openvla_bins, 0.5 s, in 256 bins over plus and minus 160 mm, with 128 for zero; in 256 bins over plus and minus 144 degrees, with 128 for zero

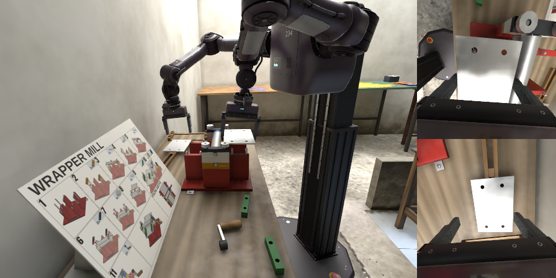R -150 -40 1139, 15 94 32, -97 8 21, 110. L 111 -12 840, -8 94 34, -99 -10 4, 107. Base. Camera 440, -4 -94 -34

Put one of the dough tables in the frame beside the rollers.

117 151 139 128 128 127 255 128 128 128 128 128 128 220 128 128 128
